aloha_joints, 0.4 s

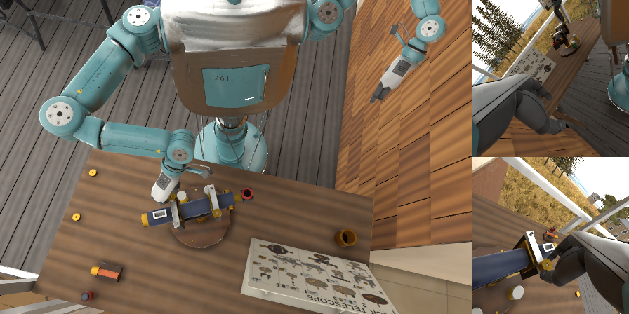R joints 89 44 -99 123 52 -104 127, 434 -229 234, -1 1 -100, 67 -75 -1, 10, tips 13 29 124, 15 64 125, 7 45 63. L joints 67 141 -84 129 138 -50 -73, 171 459 305, 0 0 -100, -77 64 0, 33, tips 15 -14 124, 15 -80 125, 6 -44 74. Torso joints 401. Base. Camera 646 -71 1122, -34 6 -94, 10 99 2
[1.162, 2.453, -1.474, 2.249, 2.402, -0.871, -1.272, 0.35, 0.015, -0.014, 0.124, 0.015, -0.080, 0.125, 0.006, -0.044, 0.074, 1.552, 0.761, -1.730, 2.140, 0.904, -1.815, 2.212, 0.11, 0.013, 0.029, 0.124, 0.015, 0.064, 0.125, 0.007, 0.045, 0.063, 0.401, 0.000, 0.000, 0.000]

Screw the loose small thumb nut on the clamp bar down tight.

[1.163, 2.452, -1.478, 2.249, 2.400, -0.868, -1.273, 0.35, 0.015, -0.014, 0.124, 0.016, -0.080, 0.125, 0.006, -0.044, 0.074, 1.655, 0.619, -1.839, 1.982, 1.150, -1.882, 2.592, 0.13, 0.012, 0.027, 0.124, 0.015, 0.066, 0.125, 0.007, 0.044, 0.063, 0.402, 0.000, 0.000, 0.000]
